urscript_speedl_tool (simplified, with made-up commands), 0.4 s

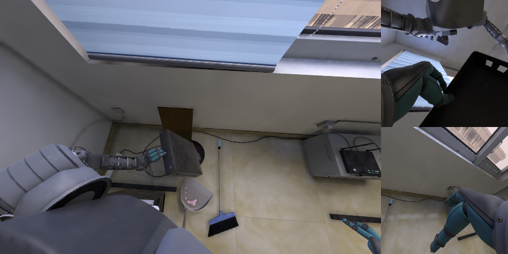R 485 509 -188, 0 100 0, 60 0 80, 96, tips 15 -12 123, 21 106 124, 4 106 125, -13 107 122. L -134 692 127, 89 -16 43, 9 98 18, 0, tips 22 -29 124, 20 -41 110, 5 -34 97, -10 -29 89. Base. Head 37 69. Camera 1383, 0 93 36, 100 0 0

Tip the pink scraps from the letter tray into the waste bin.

right: speedl(in_tool([0.000, 0.000, 0.000, 0.00, 0.00, 0.00]), a=5)
right: rq_move(0)
right: set_thumb([0.000, 0.000, 0.000])
right: set_index([0.000, 0.000, 0.000])
right: set_middle([0.000, 0.000, 0.000])
right: set_ring([0.000, 0.000, 0.000])
left: speedl(in_tool([0.000, -0.003, -0.026, 0.09, -0.02, 0.00]), a=5)
left: rq_move(255)
left: set_thumb([0.000, 0.000, 0.000])
left: set_index([0.000, 0.000, 0.000])
left: set_middle([0.002, -0.017, -0.004])
left: set_ring([0.003, -0.008, 0.008])
set_base([0.000, 0.000, 0.000])
set_head([0.00, 0.00])
